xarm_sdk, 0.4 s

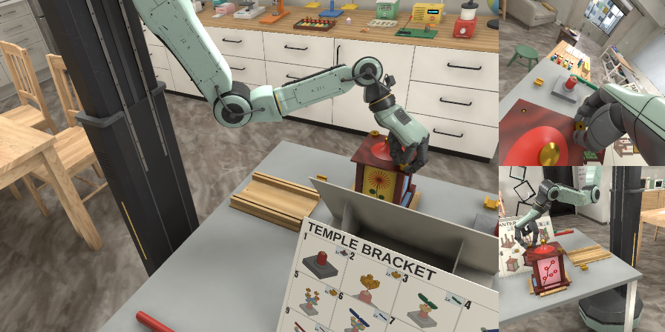R 627 234 196, 0 1 -100, 95 -31 0, 15, tips 18 39 148, 31 72 150, 8 75 149, -13 52 68. Base. Camera 744 -626 824, -47 65 -60, 85 51 -11
arm.set_servo_cartesian([626.9, 234.2, 196.3, 179.9, -0.3, 71.8])
arm.set_gripper_position(113)
arm.move_thumb(18.3, 39.1, 148.0)
arm.move_index(30.9, 72.5, 149.9)
arm.move_middle(7.8, 74.6, 149.3)
arm.move_ring(-13.3, 52.1, 67.5)
base.move(0.0, 0.0, 0.0)

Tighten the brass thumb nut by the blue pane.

arm.set_servo_cartesian([626.6, 235.5, 197.0, 179.9, -0.3, 39.6])
arm.set_gripper_position(5)
arm.move_thumb(22.6, 61.7, 140.2)
arm.move_index(28.7, 59.3, 146.0)
arm.move_middle(7.2, 63.8, 144.7)
arm.move_ring(-13.3, 51.9, 68.0)
base.move(0.1, 0.0, 0.0)
